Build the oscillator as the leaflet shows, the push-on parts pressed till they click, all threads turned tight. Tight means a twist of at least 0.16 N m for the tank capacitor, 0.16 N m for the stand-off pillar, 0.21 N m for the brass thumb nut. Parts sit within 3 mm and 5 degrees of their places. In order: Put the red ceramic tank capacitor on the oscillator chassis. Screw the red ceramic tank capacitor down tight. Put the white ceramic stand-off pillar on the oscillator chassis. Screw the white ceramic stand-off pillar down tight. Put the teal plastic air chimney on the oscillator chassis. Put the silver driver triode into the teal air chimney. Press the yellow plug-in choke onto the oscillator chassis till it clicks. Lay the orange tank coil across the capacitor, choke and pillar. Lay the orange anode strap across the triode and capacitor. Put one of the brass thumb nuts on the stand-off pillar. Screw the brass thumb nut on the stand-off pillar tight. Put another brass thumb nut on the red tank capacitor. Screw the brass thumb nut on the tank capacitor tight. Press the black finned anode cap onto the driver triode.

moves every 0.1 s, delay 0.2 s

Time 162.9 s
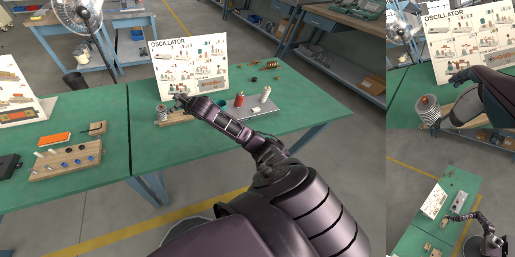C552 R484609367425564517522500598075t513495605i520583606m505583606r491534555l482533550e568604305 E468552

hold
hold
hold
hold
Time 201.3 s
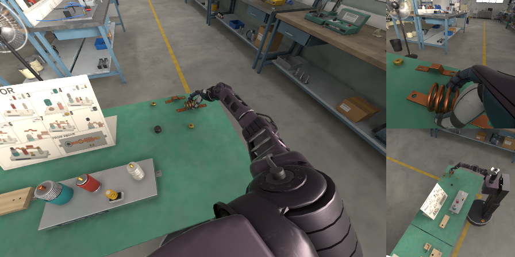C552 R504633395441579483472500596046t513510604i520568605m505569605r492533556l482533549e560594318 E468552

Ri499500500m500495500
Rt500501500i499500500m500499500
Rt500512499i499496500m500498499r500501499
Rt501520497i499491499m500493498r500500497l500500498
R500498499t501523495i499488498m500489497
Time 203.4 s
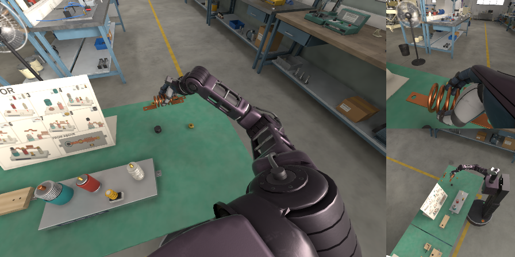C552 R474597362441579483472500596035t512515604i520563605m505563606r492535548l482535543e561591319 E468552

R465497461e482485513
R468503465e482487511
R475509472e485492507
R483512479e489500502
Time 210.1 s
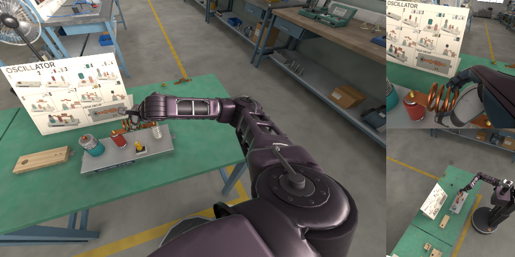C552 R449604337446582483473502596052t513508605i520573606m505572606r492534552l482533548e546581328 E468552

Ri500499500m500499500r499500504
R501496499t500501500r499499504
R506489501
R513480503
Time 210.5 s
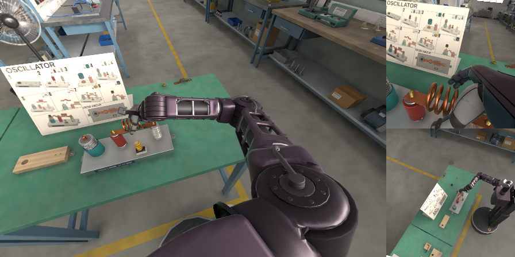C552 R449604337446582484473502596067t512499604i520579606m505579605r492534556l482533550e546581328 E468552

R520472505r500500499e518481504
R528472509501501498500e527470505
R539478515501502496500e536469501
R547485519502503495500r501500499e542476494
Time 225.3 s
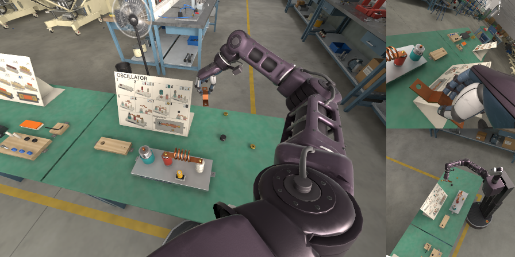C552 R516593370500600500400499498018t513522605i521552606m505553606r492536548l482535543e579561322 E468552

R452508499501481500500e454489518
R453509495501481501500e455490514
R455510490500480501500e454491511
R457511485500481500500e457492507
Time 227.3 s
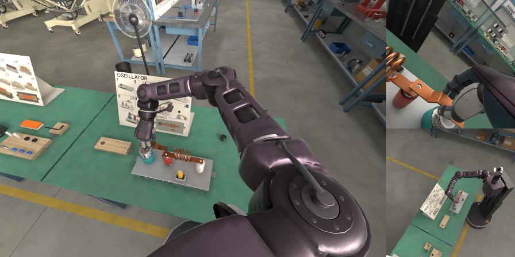C552 R465626327500600498478498402018t513522605i521552606m505553606r492536548l482535543e525560333 E468552

hold
hold
hold
hold
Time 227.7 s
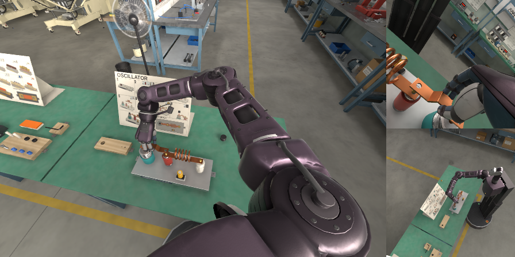C552 R465627326500600497480497402018t514522605i521553606m505553606r492536548l482535543e526560333 E468552

R500500498
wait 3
R499500499499499501500
R499502498
R499504498499499502500
R499505498499499502500
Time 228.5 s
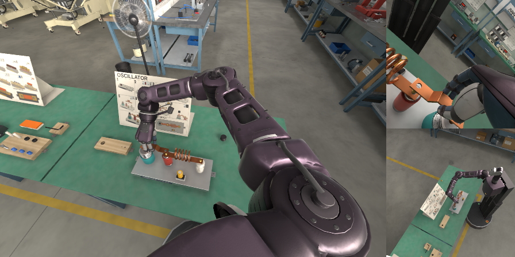C552 R465627326499600496480496402018t514522605i521553606m505553606r492536548l482535543e526561333 E468552

R499504498498499502500t500510498
R499504498
R500504498500500500500
R500504498
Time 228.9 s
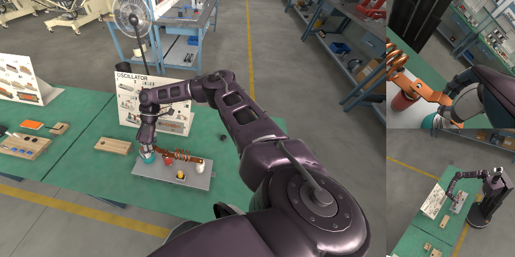C552 R465629326497600494482494402018t514522605i521553606m505553606r492536548l482535543e525563332 E468552

R500503498
hold
hold
hold
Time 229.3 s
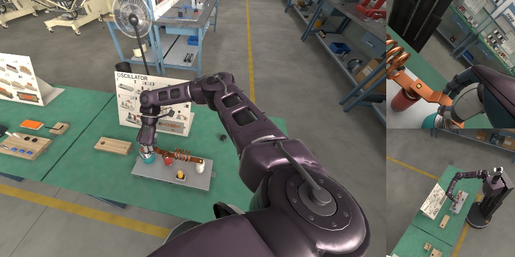C552 R465631326497600494482493402018t514522605i521553606m505553606r492536548l482535543e525564332 E468552

R500500499
R500502499
R500504499
R499504498
R499504498
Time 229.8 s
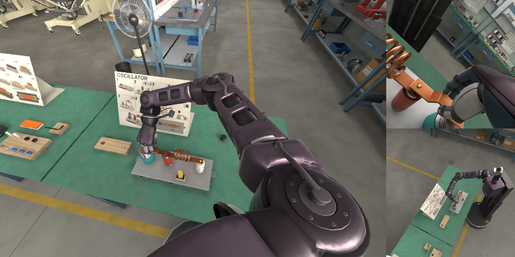C552 R465632326497600494482494402018t514522605i521553606m505553606r492536548l482535543e525564332 E468552

R500504499
R500503499
hold
R500499499
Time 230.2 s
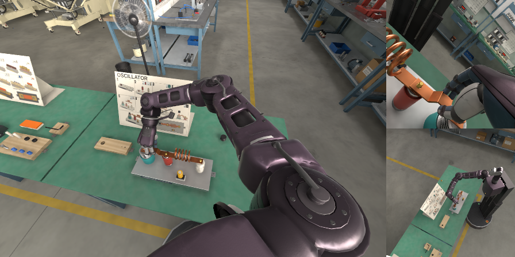C552 R465634326497600494482493402018t514522605i521553606m505553606r492536548l482535543e525566332 E468552

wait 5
Rt500505499i499497499m500497499
Rt500501500i500499500m500499500
Rt500498500i500502500m500502500
Rt500496500i500504500m500504500
Rt500491499i500512499m500511499r500500501l500500501
Rt500491499i499512499m500511499r500498503l500500502
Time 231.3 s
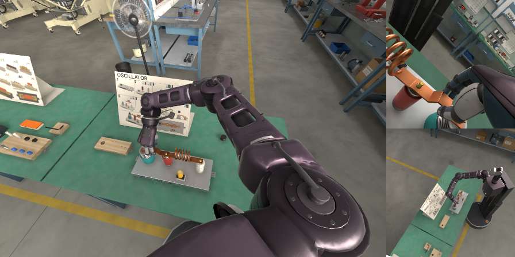C552 R465634326497600494482494402021t513520605i521554606m506554606r492536548l482535543e525566332 E468552

Rt500496499i499508499r500498503l500498504
Rt499500500i500502500m500503500r500498503l500499502
R499495499r500499503l501498503
R500485499i500499500m500499500r500500502
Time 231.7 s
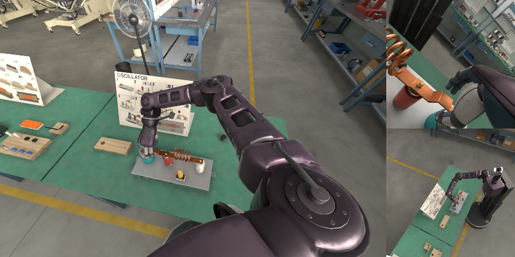C552 R465634326497600494482494402040t513513604i520566605m506565605r492534551l482534546e525566332 E468552

R501475500500501500500r500500502l500500501
R503467502500502500500l500500501
R506466506500506500500r500500501l500500501
R512472510500513500500r500501501e526480504
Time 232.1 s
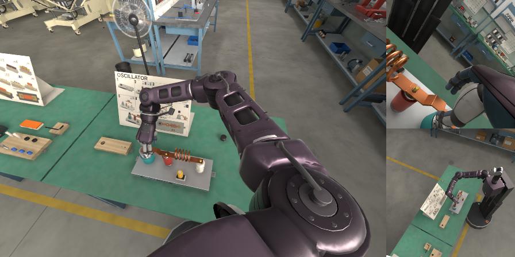C552 R465627326497600494481494402038t512514604i520565605m506565605r492533554l482533548e526563332 E468552

R517480514500518500500l500500501e532483503
R520485516500520499500e534488501
R520488517500520499500
R520489518501520500500
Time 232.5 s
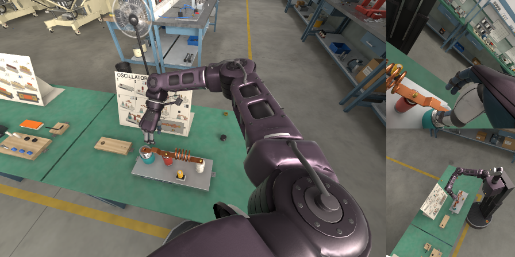C552 R471616331496600495462494408038t512514604i520565605m506564605r492534555l482533550e536555334 E468552

R521490518501520500500
R522492518500520500500
R522493518500520499500
R522494519500520499500
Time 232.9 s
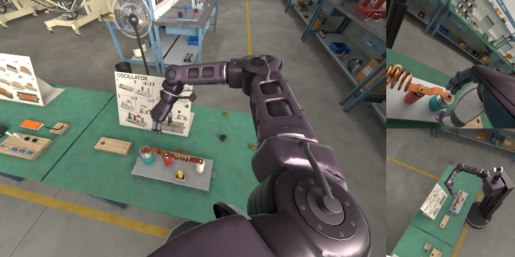C552 R479612339495600497437495422038t512514604i520565605m506564605r492534555l482533550e550553333 E468552

R521495518500520499500
R522496518500520500500
R522496518501520500500
R522496519501520499500
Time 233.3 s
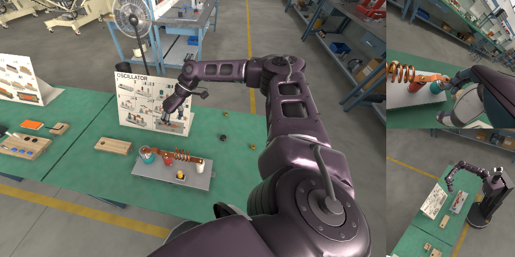C552 R488610348495600498418495443038t512514604i520565605m506564605r492534555l482533550e561552331 E468552

R522497519500520499500
R522497519500520500500
R522498518500520500500
R522498519501520499500
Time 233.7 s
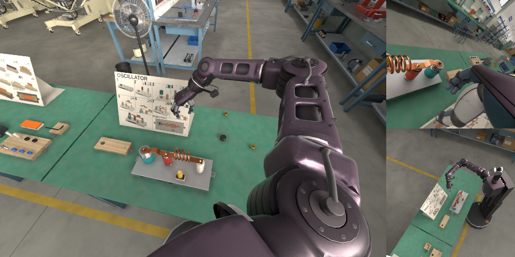C552 R498609356496600500405496469038t512514604i520565605m506564605r492534555l482533550e571551327 E468552

R522499519500520499500
R522500519500520499500
R522500519500520499500
R522500519501520499500
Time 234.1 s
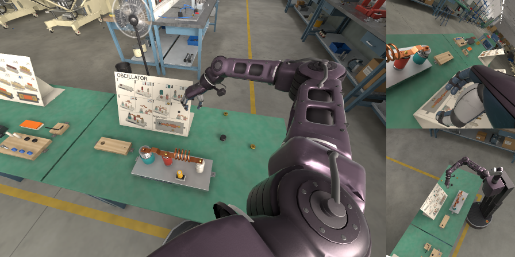C552 R507608365496600501400496498038t512514604i520565605m506564605r492534555l482533550e578551323 E468552

R522500519501520500500
R522501519500520500500
R522501519500520500500
R522502519500520499500
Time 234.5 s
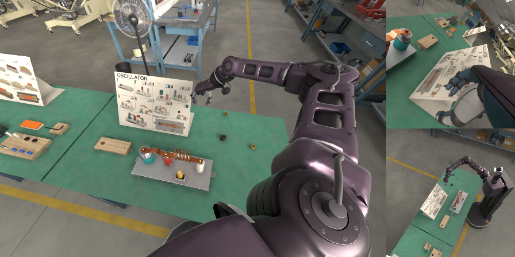C552 R516609373497600502404497526038t512514604i520565605m506564605r492534555l482533550e583551320 E468552

R521502518500520499500
R521503518500520499500
R522503519500520499500
R522504519500520500500
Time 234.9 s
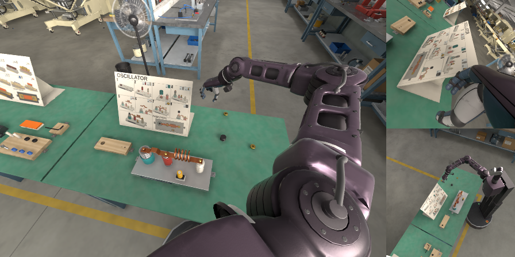C552 R526610381498600502415498553038t512514604i520565605m506564605r492534555l482533550e585551318 E468552

R521504518500520500500
R521505519500520499500
R521505519500520499500
R521506518500520500500
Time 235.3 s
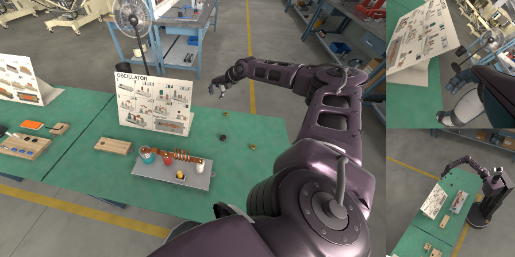C552 R535612390499600501434498575038t512514604i520565605m506564605r492534555l482533550e586551318 E468552

R521507518500521500500
R521508518500521499500
R520509518500520499500
R520511518500520499500e487498510
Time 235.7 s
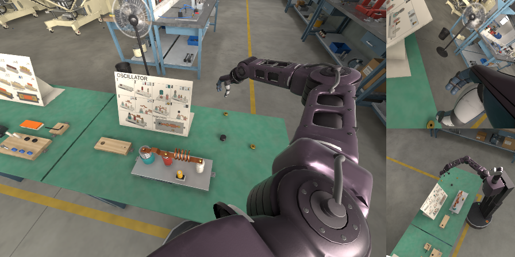C552 R544615398499600501458499591038t512514604i520565605m506564605r492534555l482533550e584552319 E468552

R519512517500519500500e484500511
R517512515501519500500e485504510
R515514512500517500500e485506508
R512512510500514499500
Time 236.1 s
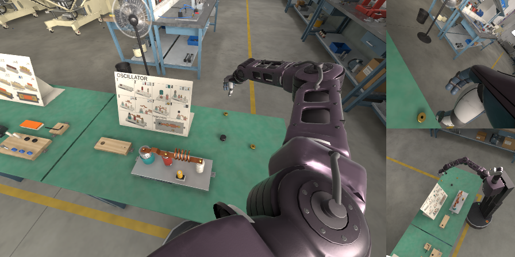C552 R552620405499600500485500599038t512514604i520565605m506564605r492534555l482533550e579552323 E468552

R508509506500510499500
R503504502
hold
R499498498501500500500
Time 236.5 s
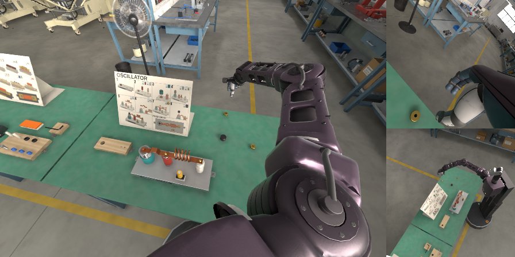C552 R557624409500600500503500600038t512514604i520565605m506564605r492534555l482533550e573554326 E468552

hold
hold
hold
R499503499e499505500
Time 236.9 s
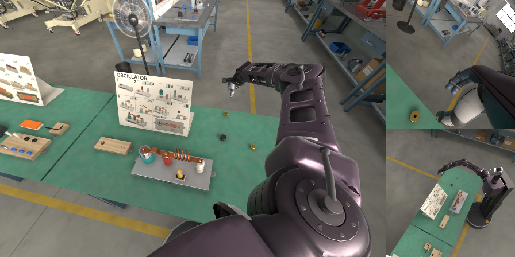C552 R557624410500600500503500600038t512514604i520565605m506564605r492534555l482533550e573554326 E468552

R500510499e499511500
R500517498e500518500
R499523498e500524500
R499525499e498525501
R499524499e498525501
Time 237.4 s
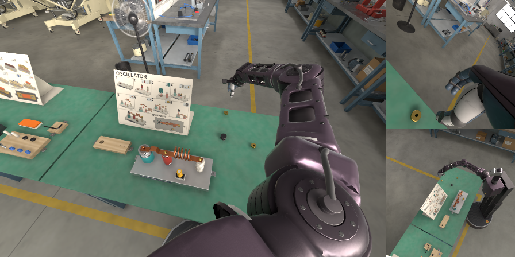C552 R557625410500600500503500600038t512514604i520565605m506564605r492534555l482533550e573555326 E468552

R499521499e499522500
R499521498e500522500
R499520498e501522499
R499521498e501523499
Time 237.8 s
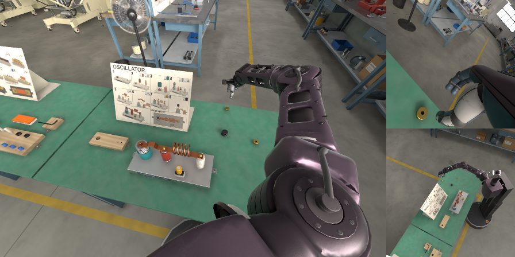C552 R557626410500600500503500600038t512514604i520565605m506564605r492534555l482533550e572556326 E468552

R500522498e500524500
R500518499e499519500
R500512499e501516500
R499506498e502511500
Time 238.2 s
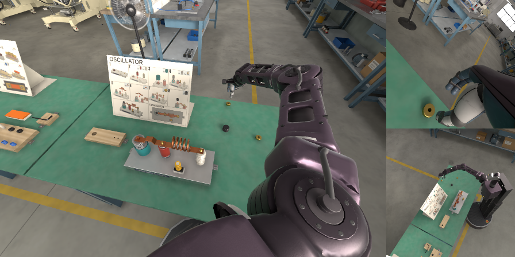C552 R557626410500600500503500600038t512514604i520565605m506564605r492534555l482533550e572556326 E468552

R499501498e501505500
hold
hold
hold
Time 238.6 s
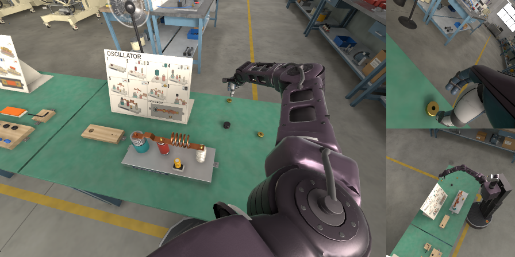C552 R557624410500600500503500600038t512514604i520565605m506564605r492534555l482533550e573554326 E468552

hold
Re502504498
Re504509497
Re506514495
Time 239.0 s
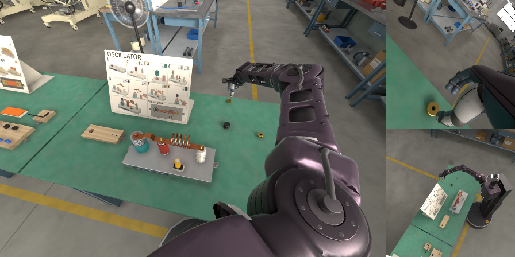C552 R557624410500600500503500600038t512514604i520565605m506564605r492534555l482533550e573555326 E468552

Re505513495
Re503515498
Re502513498
Re502513497
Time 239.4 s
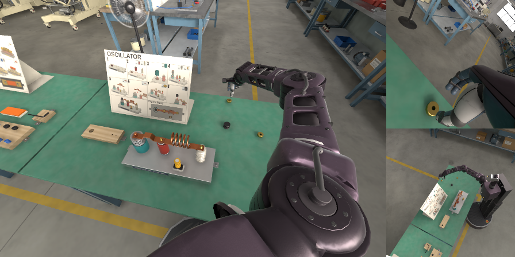C552 R557624410500600500503500600038t512514604i520565605m506564605r492534555l482533550e575559325 E468552

Re501513498
Re501515496
Re500515497
Re499514497
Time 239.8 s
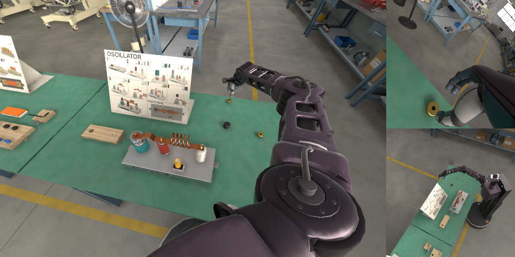C552 R557624410500600500503500600038t512514604i520565605m506564605r492534555l482533550e576564323 E468552

Re498514498
Re497515498
Re496516497
Re495515497
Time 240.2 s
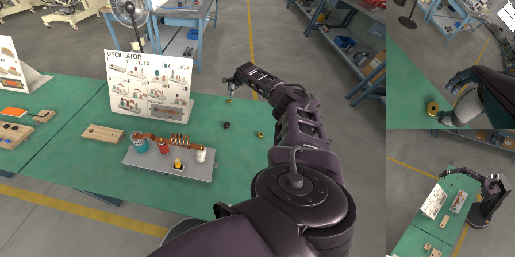C552 R557624410500600500503500600038t512514604i520565605m506564605r492534555l482533550e576569322 E468552

Re494516498
Re492517498
Re493514498
hold
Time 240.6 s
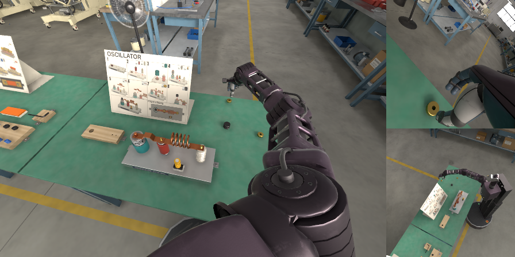C552 R557624410500600500503500600038t512514604i520565605m506564605r492534555l482533550e574576321 E468552

hold
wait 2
Rt500497501i499504501m499496498
Rt500489501i497513501m499485489
Rt500482500i495520500m499475474
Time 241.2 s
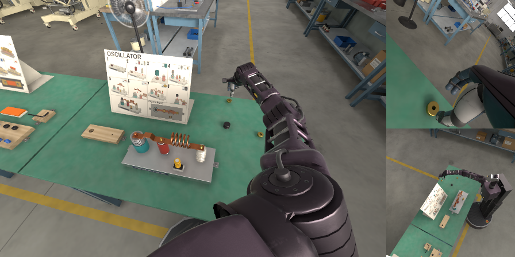C552 R557624410500600500503500600038t512514604i520565605m506564605r492534555l482533550e572579320 E468552

Rt501480498i495519497m500479466
Ri496511497m501489473
Rm501496486
Rm500498494
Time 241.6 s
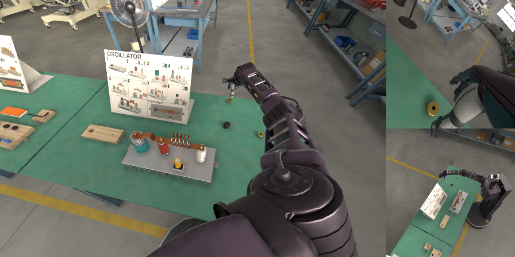C552 R557624410500600500503500600053t512497605i515585605m504540579r492534555l482533550e572579320 E468552

Rm500500496
hold
Rt500499500
R500500498t499509501i499495500
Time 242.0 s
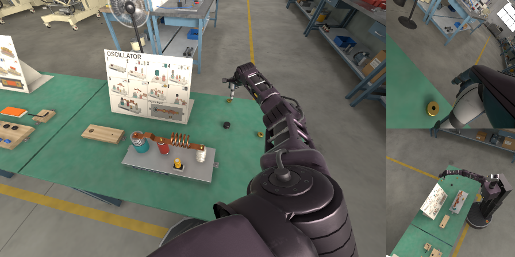C552 R557624410500600500503500600058t513490603i513586605m505536564r492534555l482533550e572579320 E468552

R500504498t499517501i499488500
R501507499t500515501
R501511499t500511500i500494499
R501513498i500492499
